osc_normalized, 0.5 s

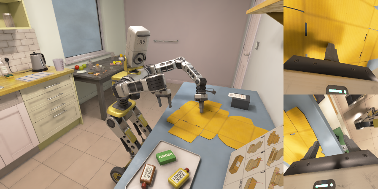R 304 -22 890, 25 -7 -97, -92 29 -25, 80. L 555 40 869, 19 -38 -91, -36 -89 29, 0. Base. Camera 584 -982 1434, -40 82 -42, 90 43 -2

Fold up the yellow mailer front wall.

[0.000, 0.000, 0.000, 0.000, 0.000, 0.000, -0.45, -0.285, -0.001, -0.005, 0.000, 0.000, 0.000, 1.00, -0.002, 0.000, 0.000]
